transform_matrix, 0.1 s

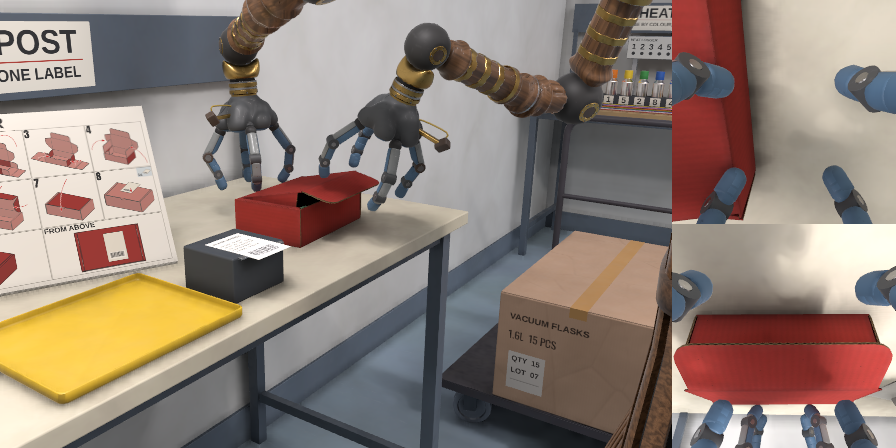R 540 -18 970, 42 3 -91, 61 73 31, 145, tips 0 -83 179, 82 0 179, 0 82 179, -83 0 179. L 815 -5 939, -8 -1 -100, 67 74 -6, 110, tips 0 65 179, 64 1 177, -1 -64 177, -64 0 179. Base. Camera -102 1083 1264, 52 -80 -29, -84 -54 0
right matrix: -0.672 0.606 0.425 0.540 0.679 0.734 0.027 -0.018 -0.295 0.306 -0.905 0.970; gripper: 0.145; thumb: 0.000 -0.083 0.179; index: 0.082 0.000 0.179; middle: 0.000 0.082 0.179; ring: -0.083 0.000 0.179
left matrix: -0.736 0.672 -0.080 0.815 0.675 0.738 -0.010 -0.005 0.052 -0.061 -0.997 0.939; gripper: 0.110; thumb: 0.000 0.065 0.179; index: 0.064 0.001 0.177; middle: -0.001 -0.064 0.177; ring: -0.064 0.000 0.179
base: 0.000 0.000 0.000

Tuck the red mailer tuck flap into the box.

right matrix: -0.673 0.607 0.423 0.542 0.678 0.734 0.027 -0.018 -0.294 0.305 -0.906 0.969; gripper: 0.146
left matrix: -0.737 0.675 -0.046 0.815 0.675 0.737 0.001 -0.005 0.034 -0.031 -0.999 0.921; index: 0.065 0.000 0.180; middle: 0.000 -0.065 0.179
